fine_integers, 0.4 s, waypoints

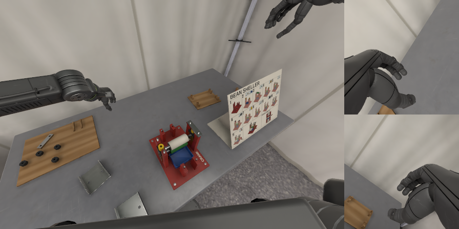R 531 -361 1227, 28 10 -96, 90 33 29, 35, tips 12 15 104, 18 63 105, 3 63 105, -11 64 102, -23 65 92. L 529 231 957, 1 -1 -100, -100 -1 -1, 37, tips 12 -15 105, 20 -64 106, 5 -64 105, -8 -34 56, -18 -32 50. Base. Camera 130 -8 1335, 64 -6 -77, -9 -100 0
53135,-36076,122659,16860,24172,3609,3499,1239,1531,10435,1757,6298,10532,335,6282,10511,-1056,6361,10249,-2318,6521,9194,52917,23091,95657,-22300,22093,-208,3654,1206,-1475,10486,1974,-6388,10587,547,-6389,10533,-794,-3362,5558,-1791,-3245,4966,0,0,0

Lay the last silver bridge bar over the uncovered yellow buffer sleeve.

53128,-36049,122669,16865,24170,3605,3518,1198,1544,10445,1773,6252,10528,332,6289,10510,-1052,6429,10246,-2312,6537,9193,52386,39664,91286,-27199,15621,-132,3685,1217,-1449,10487,1972,-6395,10585,544,-6366,10529,-799,-3362,5571,-1774,-3247,4971,-1,8,0
